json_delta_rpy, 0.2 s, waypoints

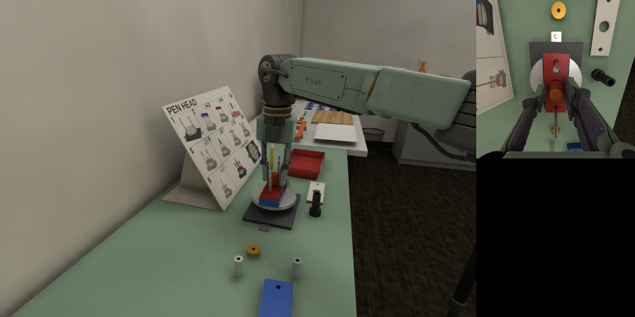R 730 -54 898, 0 0 -100, -97 25 0, 32. Camera 761 541 1186, 9 -92 -38, -100 -9 -2

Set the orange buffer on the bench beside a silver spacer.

{"arm": {"position": {"x": 0.1, "y": 0.1, "z": 0.1}, "rotation": {"roll": -0.1, "pitch": 0.0, "yaw": 0.0}, "grip": 0.00}}
